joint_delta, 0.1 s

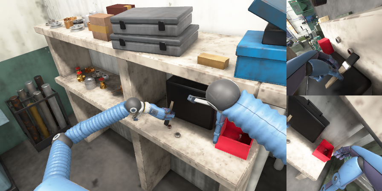R joints 128 34 -80 109 -94 97 -105, 632 -41 296, 0 0 -100, 100 0 0, 116, tips 15 -27 139, 23 111 142, 6 111 142, -11 111 137. L joints 62 65 -36 117 79 -49 -75, 781 348 92, 90 3 -43, 3 99 13, 15, tips 15 -27 144, 24 -58 142, 6 -56 142, -9 -36 57. Torso joints 228. Camera 98 -236 816, 54 63 -55, 71 -70 -10

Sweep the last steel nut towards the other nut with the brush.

L516476491497507478495485t502479499i498511496m500510495r500500500
